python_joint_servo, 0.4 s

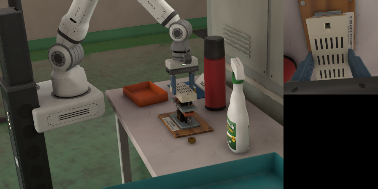R joints 50 25 111 -1 45 -128, 371 -375 935, -1 0 -100, -98 21 1, 56. Torso joints 481. Camera -471 -1783 1553, 40 84 -36, 89 -46 -8
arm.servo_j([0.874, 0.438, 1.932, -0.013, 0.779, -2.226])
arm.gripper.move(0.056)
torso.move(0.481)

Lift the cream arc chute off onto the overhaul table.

arm.servo_j([0.975, 0.442, 1.818, -0.012, 0.888, -2.328])
arm.gripper.move(0.048)
